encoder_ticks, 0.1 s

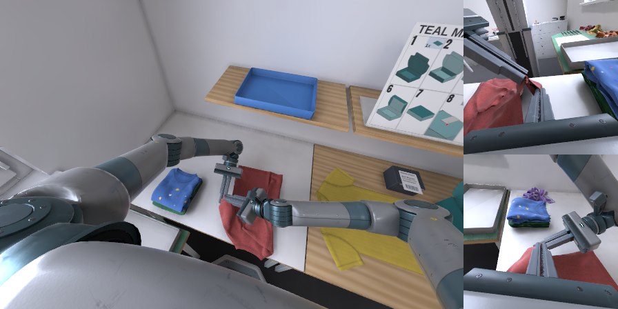R joints 54 25 -108 118 7 -38 50, 404 128 903, 22 75 -62, 96 -28 0, 4. L joints 53 20 -91 57 108 -106 -138, 408 164 840, -87 -5 -48, -6 100 0, 2. Torso joints 876. Base. Head 18 52. Camera 128 24 1594, 58 19 -79, 31 -95 0
2664,2330,822,3386,2126,1614,2622,4,2656,2274,1010,2695,3279,838,474,2,876,0,0,2048,2253,2641

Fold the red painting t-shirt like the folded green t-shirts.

2664,2331,822,3387,2126,1614,2622,6,2656,2274,1009,2696,3279,839,481,0,877,0,0,2048,2253,2641
